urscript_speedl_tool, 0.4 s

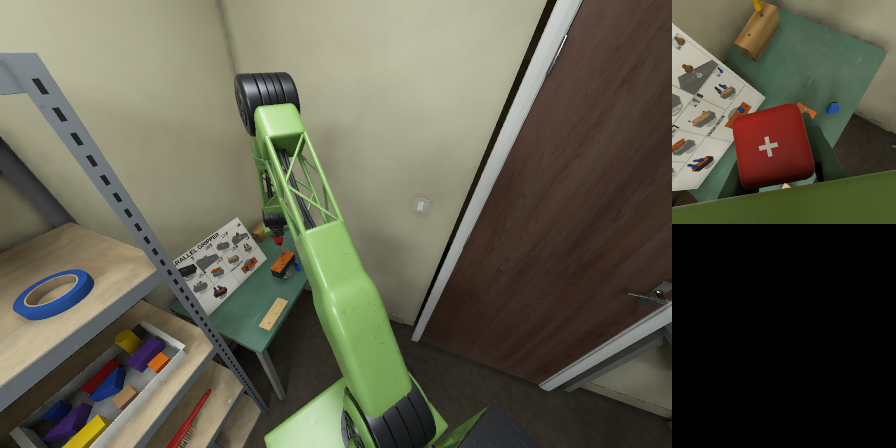R -293 729 852, -20 84 50, 93 0 38, 42. Base. Camera 1002, 0 61 79, 100 0 0

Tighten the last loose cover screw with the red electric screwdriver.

speedl(in_tool([-0.101, -0.097, -0.026, 0.00, 0.00, 0.00]), a=5)
rq_move(175)
set_base([0.000, 0.000, 0.000])
